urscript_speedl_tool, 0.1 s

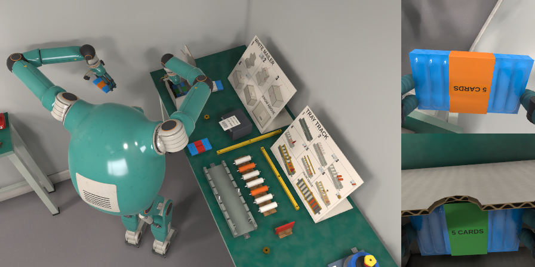R -145 1576 1438, 19 98 7, -35 0 94, 103, tips 0 -61 146, 12 59 147, -12 59 147. L -522 1461 1398, 11 98 14, -74 -1 67, 103, tips 0 61 146, 12 -59 147, -12 -59 147. Base. Camera 1614, -2 81 59, 100 2 0

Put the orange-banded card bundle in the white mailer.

speedl(in_tool([0.000, 0.000, 0.000, 0.00, 0.00, 0.00]), a=5) # right
rq_move(74) # right
set_thumb([0.000, -0.123, -0.007]) # right
set_index([0.000, 0.102, -0.007]) # right
set_middle([0.000, 0.106, -0.006]) # right
speedl(in_tool([0.000, 0.000, 0.000, 0.00, 0.00, 0.00]), a=5) # left
rq_move(77) # left
set_thumb([0.000, 0.000, 0.000]) # left
set_index([0.000, 0.000, 0.000]) # left
set_middle([0.000, 0.000, 0.000]) # left
set_base([0.000, 0.000, 0.00])
